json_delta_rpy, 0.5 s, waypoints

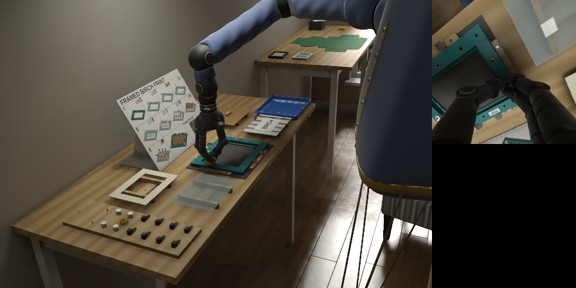R 651 -324 54, 0 0 -100, 74 67 0, 0, tips 0 -8 176, 15 4 177, -15 5 177. Base. Camera 228 1042 773, 26 -87 -43, -96 -26 -6

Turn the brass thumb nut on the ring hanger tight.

{"arm": {"position": {"x": -3.5, "y": 3.9, "z": -3.6}, "rotation": {"roll": -0.5, "pitch": 0.3, "yaw": -53.7}, "thumb": {"thumb_x": 0.0, "thumb_y": 2.8, "thumb_z": -0.9}, "index": {"index_x": 0.0, "index_y": 0.9, "index_z": 0.1}, "middle": {"middle_x": 0.0, "middle_y": -0.8, "middle_z": 0.1}}, "base": {"forward": -0.1, "left": 0.0, "turn_left": 0.0}}
